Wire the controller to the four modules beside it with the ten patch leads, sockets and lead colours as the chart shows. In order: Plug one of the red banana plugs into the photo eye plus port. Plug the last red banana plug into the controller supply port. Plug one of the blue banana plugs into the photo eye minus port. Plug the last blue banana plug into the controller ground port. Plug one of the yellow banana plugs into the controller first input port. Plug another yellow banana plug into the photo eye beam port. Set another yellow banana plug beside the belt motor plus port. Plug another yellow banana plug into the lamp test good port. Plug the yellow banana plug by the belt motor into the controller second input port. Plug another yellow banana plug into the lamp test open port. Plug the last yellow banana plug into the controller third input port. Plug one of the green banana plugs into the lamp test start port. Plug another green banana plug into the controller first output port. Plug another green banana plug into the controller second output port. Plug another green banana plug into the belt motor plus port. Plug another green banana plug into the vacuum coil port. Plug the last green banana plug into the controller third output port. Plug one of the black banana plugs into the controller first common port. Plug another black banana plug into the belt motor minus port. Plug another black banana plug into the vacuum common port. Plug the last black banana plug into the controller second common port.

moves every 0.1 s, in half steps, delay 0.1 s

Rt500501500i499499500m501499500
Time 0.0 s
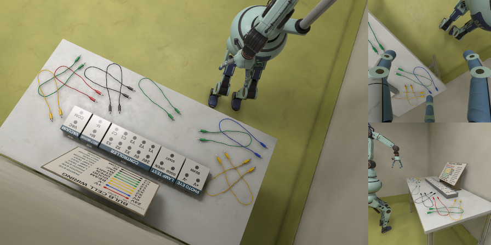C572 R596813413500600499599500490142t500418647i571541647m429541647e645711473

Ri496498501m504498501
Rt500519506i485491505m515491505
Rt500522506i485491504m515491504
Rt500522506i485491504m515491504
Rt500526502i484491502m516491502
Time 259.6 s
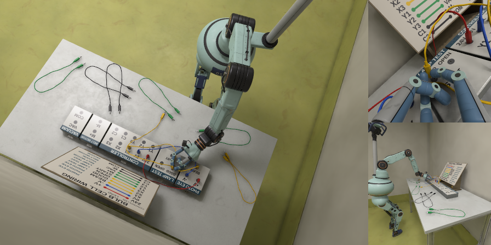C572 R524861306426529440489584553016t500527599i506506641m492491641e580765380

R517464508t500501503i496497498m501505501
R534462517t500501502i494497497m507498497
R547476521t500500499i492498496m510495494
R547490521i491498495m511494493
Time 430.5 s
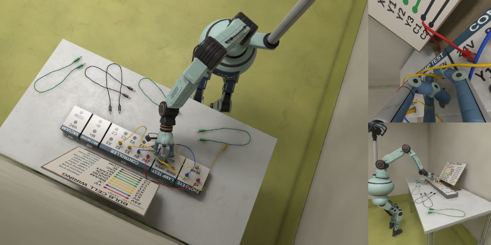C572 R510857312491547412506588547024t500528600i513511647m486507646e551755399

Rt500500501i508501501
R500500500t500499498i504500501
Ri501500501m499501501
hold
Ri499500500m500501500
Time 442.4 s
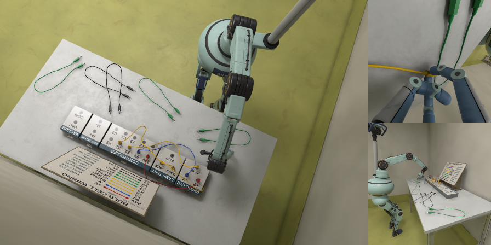C572 R591873332534583545550443566018t500528600i511502642m489503643e583774375

R499448499
R499452499
R500472500
hold
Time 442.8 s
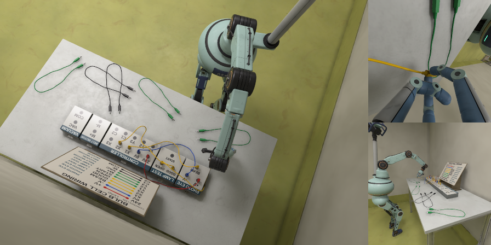C572 R590864332534583545550444566018t500528600i511502642m489503643e584769377

hold
hold
R494474486504514496500
R487450473508528491500
R483444472508534489500
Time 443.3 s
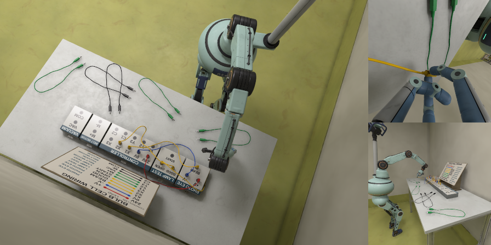C572 R590862331537581544552442563018t500528600i511502642m489503643e583769377

R484446473508536489500
R483446475510536490500
R483450475510534490500
R481452476508534489500
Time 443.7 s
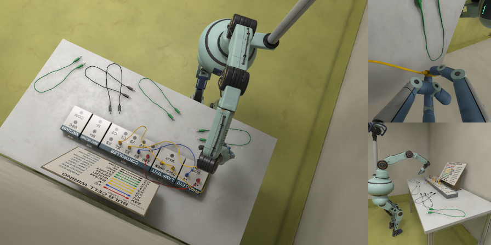C572 R587849325554575538561434544018t500528600i511502642m489503643e576770379

R481452476510536487500
R480452478511536489500
R479454479510536490500
R480454480508536489500
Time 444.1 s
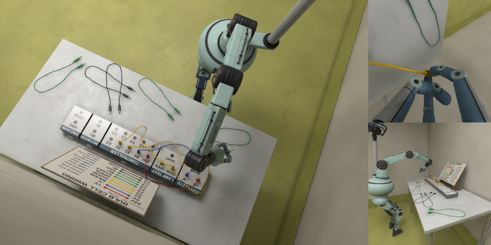C572 R583838319568568527564427521018t500528600i511502642m489503643e570771380

R480456480508536489500
R480458480508536489500
R477458480508536489500
R476456482510536490500
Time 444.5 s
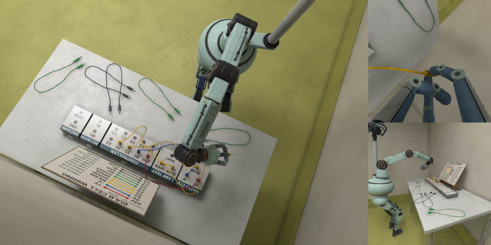C572 R579828314579561511561421499018t500528600i511502642m489503643e565768384

R477458483510534490500
R477458483508534489500
R477458483508536489500
R474458483508536491500
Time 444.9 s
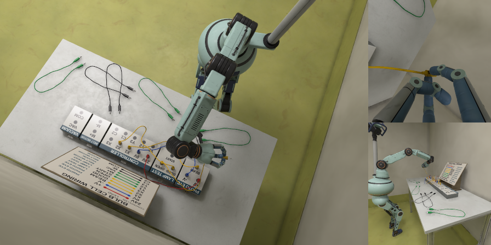C572 R574818310584554493551417478018t500528600i511502642m489503643e562762388

R474458483510536490500
R474458483508536489500
R473458482508534489500
R472456483510534490500
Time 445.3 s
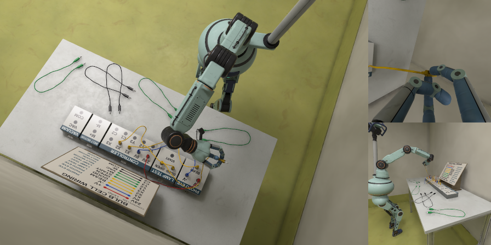C572 R568809306584548474536416460018t500528600i511502642m489503643e561755393

R469456483508536491500
R469456483508536491500
R467456482510536490500
R466454483508536489500
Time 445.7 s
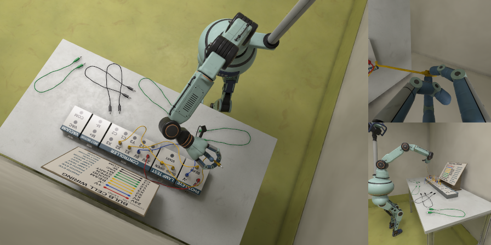C572 R562799301578545455517417447018t500528600i511502642m489503643e561748398

R464454482507536490500
R462452482508534491500
R459450485510534490500
R449458506510530481500
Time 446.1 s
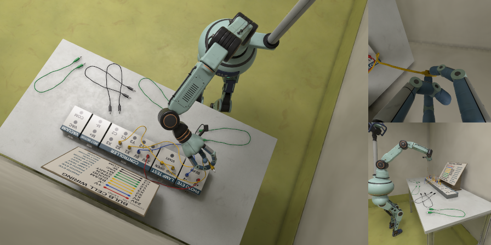C572 R553788297567542439496420440018t500528600i511502642m489503643e562742403

R441468532510524473500
R438476543511520469500
R441478543511520469500
R444482543510520470500
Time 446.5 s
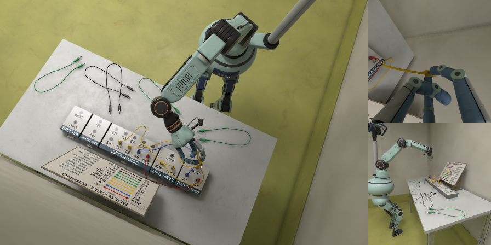C572 R541780302561536430469429437018t500528600i511502642m489503643e559739408

R445486545511520472500
R445490545511520469500
R451494542510518470500
R472498526505510483500
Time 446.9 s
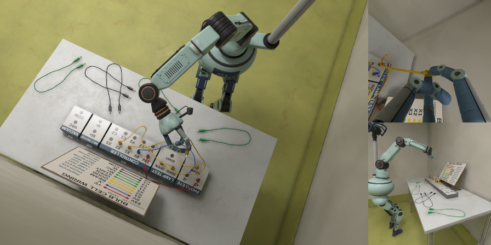C572 R528777311557528423445444438018t500528600i511502642m489503643e556737414

R492500509
hold
hold
R479500519504508487500
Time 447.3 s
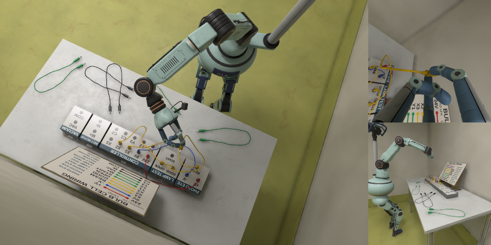C572 R525776315556526421438451439018t500528600i511502642m489503643e555736416

R458502540510518473500
R454506550511520469500
R458512549512520470500
R461518546512520470500
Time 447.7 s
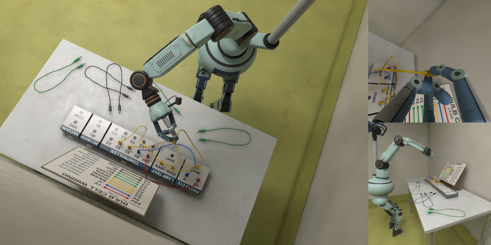C572 R518777321552522417425465444018t500528600i511502642m489503643e553735419

R464522546511520469500
R467526546510520470500
R469528546511520472500
R474532544512520470500
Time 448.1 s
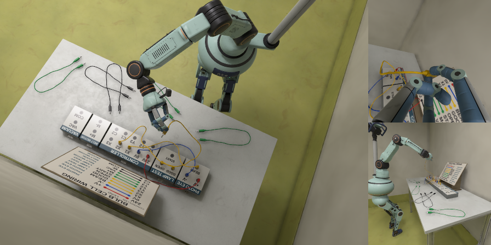C572 R509782331543518412412488455018t500528600i511502642m489503643e551733424

R476536541511520469500
R476538541511520469500
R478540540512518470500
R476540538512520470500
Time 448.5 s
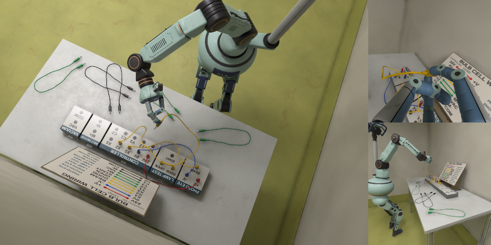C572 R503789341533517407406513469018t500528600i511502642m489503643e550733428

R476540536511520472500
R475540534510520470500
R474542533511520469500
R469542531512520470500
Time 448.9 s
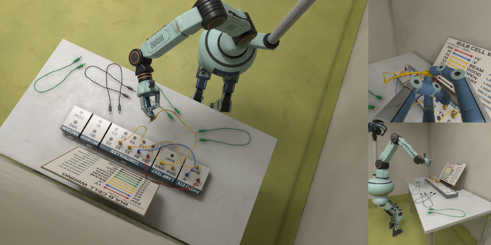C572 R497798349523518404408537485018t500528600i511502642m489503643e547733430

R469542529512520470500
R469544526512520470500
R466544523512520470500
R465546522511520469500
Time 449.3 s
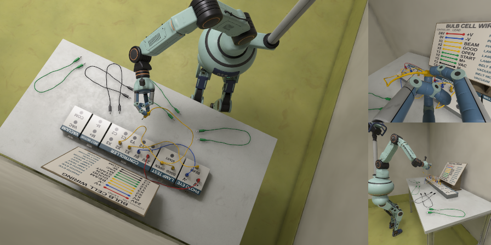C572 R490808355513522403418558502018t500528600i511502642m489503643e544735432

R463546520511520469500
R461546517512520470500
R459544513511520472500
R459546510511520472500
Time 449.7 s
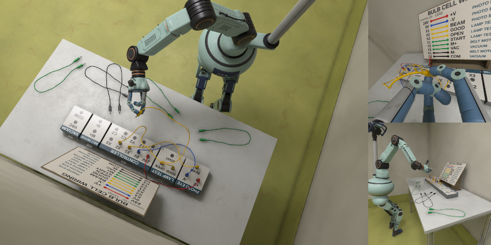C572 R482818360505528404436575519018t500528600i511502642m489503643e539739433

R458548509512522470500
R455548506512522470500
R453548505512520470500
R452550503512520470500
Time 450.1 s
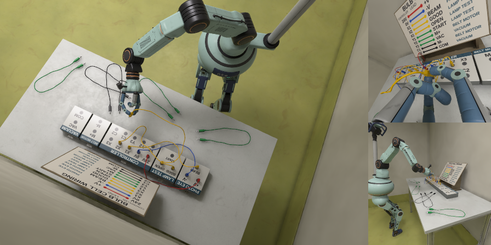C572 R472829362498536407459585534018t500528600i511502642m489503643e533745432

R449552503511522472500
R451552502511522472500
R450552499512522470500
R453554491511520472500
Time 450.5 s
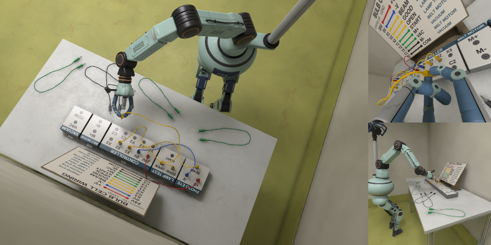C572 R461840362493545411485588545018t500528600i511502642m489503643e527754432

R460552481508518474500
R476542471507512484500
R490528465
R498514476
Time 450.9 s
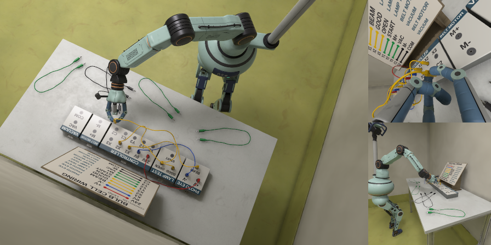C572 R452852358492552415507585552018t500528600i511502642m489503643e522764429

R501504490500502500500
R500500500
hold
hold
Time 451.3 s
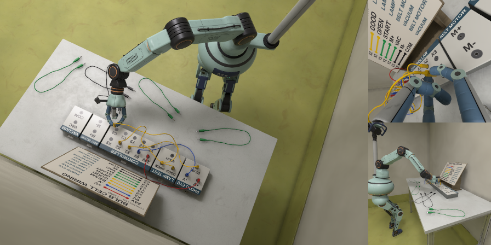C572 R452853355491552415508585552018t500528600i511502642m489503643e522766427

hold
hold
hold
hold
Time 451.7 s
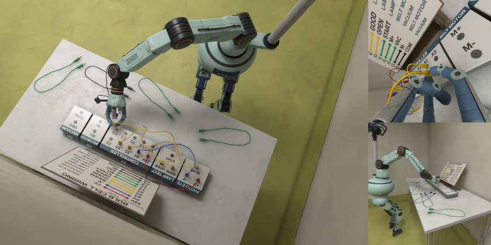C572 R452853355491552415508585552018t500528600i511502642m489503643e522766427

hold
hold
hold
hold
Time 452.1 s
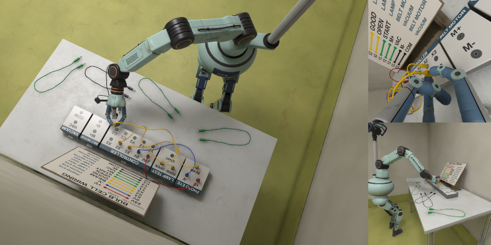C572 R452853355491552415508585552018t500528600i511502642m489503643e522766427

hold
hold
hold
hold
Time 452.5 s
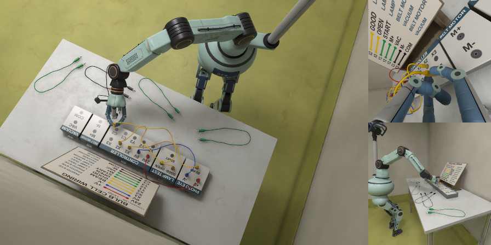C572 R452853355491552415508585552018t500528600i511502642m489503643e522766427

hold
hold
hold
hold
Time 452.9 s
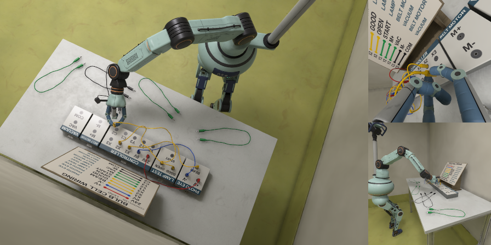C572 R452853355491552415508585552018t500528600i511502642m489503643e522766427

R493504476
R485506452
R482508444
R484508448499502499500
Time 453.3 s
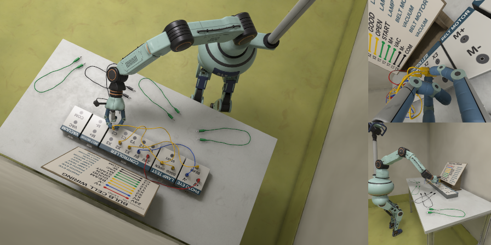C572 R450854350492553415508585552018t500528600i511502642m489503643e522769425

R487510462
R491512475
R496514487
R499514496
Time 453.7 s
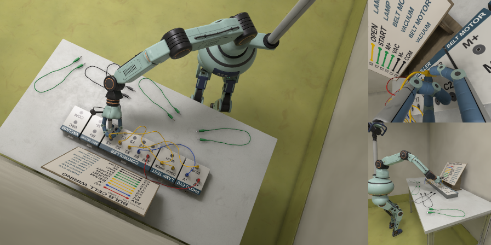C572 R448856341492552415509585552018t500528600i511502642m489503643e521777421

R500514500
R500516500
R500518500
R500520500
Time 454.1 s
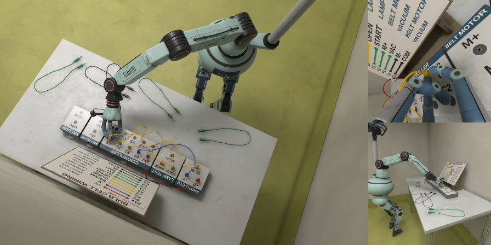C572 R447859341491552415509585551017t500528600i511500642m489500642e520779421

hold
hold
hold
R501500501
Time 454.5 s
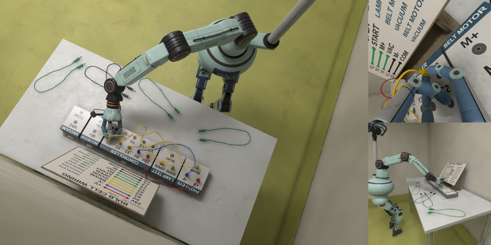C572 R447861341491552415509586551017t500528600i510498641m489497641e520780421

R500494503
R499494504
R499498504
R500506503
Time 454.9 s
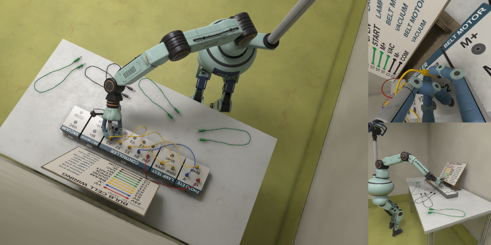C572 R447860341491552415509585551017t500528600i510500642m489500642e520779421

R500510503
R501516501
R501520501
R500518503
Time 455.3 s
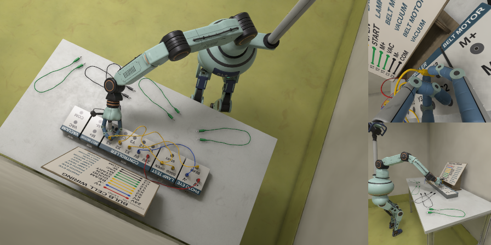C572 R447861341491552415508586551017t500528600i511498641m489498641e520780421

R501516504
R501514504
R500514506
hold
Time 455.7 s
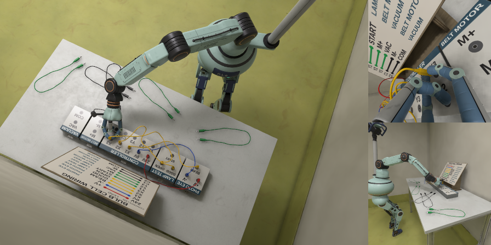C572 R447862341491552415508586551017t500528600i510497640m489497641e519781421

hold
hold
R501488501
R501470504
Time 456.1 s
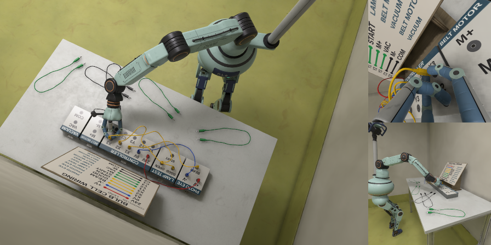C572 R447863342491552415508586551018t500528600i511497641m489497641e519780421

R507464521
R516472541
R520488551
R520502548
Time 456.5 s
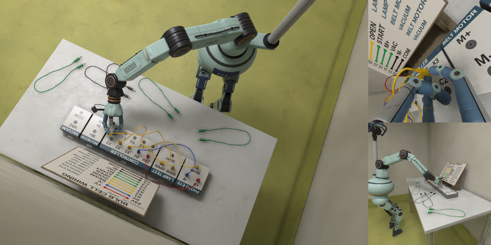C572 R449857347491552415509585551017t500528600i510501642m489501642e521773423

R512506531
hold
hold
hold
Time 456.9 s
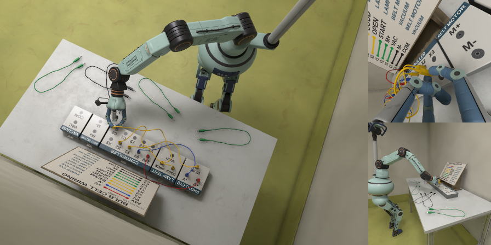C572 R452857353491552415509585551017t500528600i510501642m489501642e521769426

hold
R493504479489500500500
R487508459479500499500
R484510454477500500500
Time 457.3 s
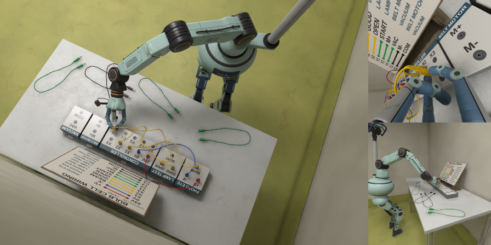C572 R451857350491547412509588547017t500528600i510501642m489501642e520774425

R485510458476502502500
R490512468479502502500
R493514479486502500500
R497508489492502500500
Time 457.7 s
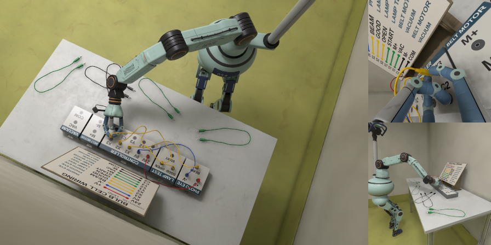C572 R448859342491535407509594534017t500528600i510501642m489501642e518783423

hold
R500502500
hold
hold
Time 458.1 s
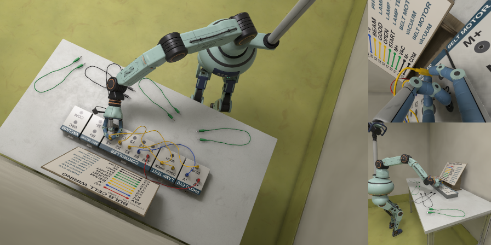C572 R448860341490531405509595530017t500528600i510501642m489501642e517786423

R500506503
R500512503
R499516501
R500514500
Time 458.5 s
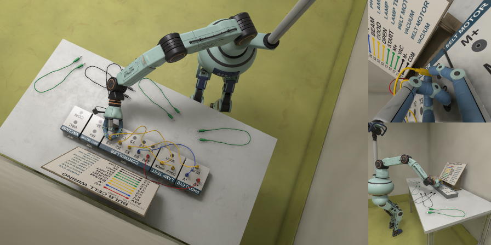C572 R448862341490531405509595530017t500528600i510501642m489501642e517787423

R500514500t500499498
R500516500t500498498
Rt500498499
Rt500499498
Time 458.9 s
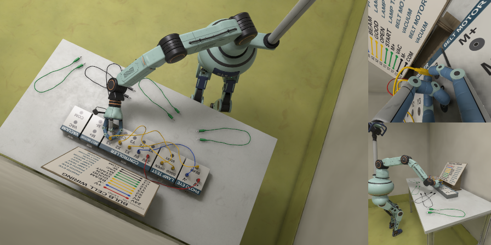C572 R448863341490531406508595531015t500525599i511500641m490501641e517788423

Rt500500495i487502494m513501494
R500510500t500502492
R500506500
R500490500t500505506
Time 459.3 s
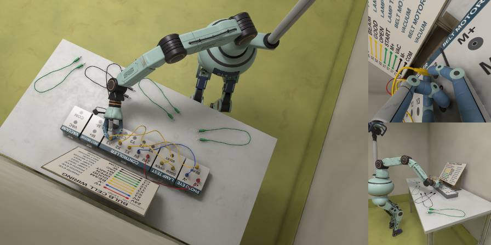C572 R447863341490531405508595530015t500525593i510499641m490500641e517789423

R501472504t500503509
R509460523t500502508i487500493m513499493
R518466545
R519482555t500499499
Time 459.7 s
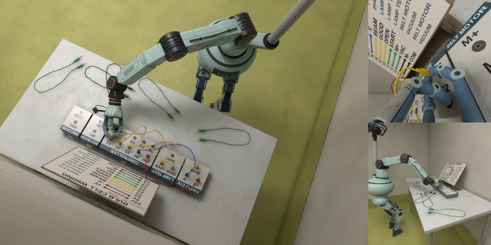C572 R449858345490531405509595530017t500529601i511501642m490502642e518780425

R519496552
R512502534500498500500
hold
R500500500
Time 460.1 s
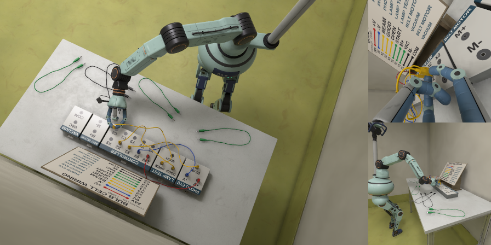C572 R452857354490531405508595530017t500528599i511501642m490502642e518776428

hold
hold
R493504476
R485506455501500499500
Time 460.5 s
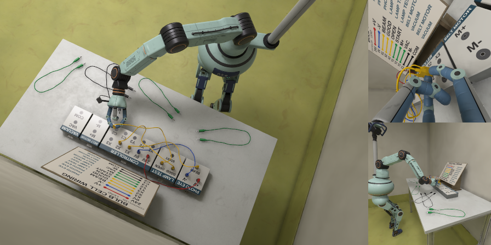C572 R452857354490531405508595530016t500528599i511501642m490502642e518776428

R482510449
R482510455
R488514463
R493514476500502500500
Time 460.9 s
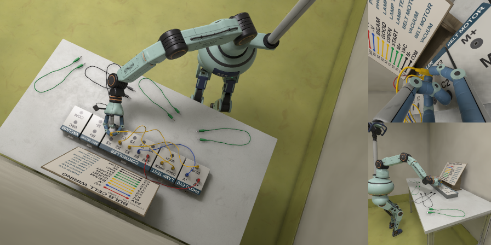C572 R449858344491532406509595531016t500527599i511501642m490502642e517783424

R496510487
hold
hold
hold
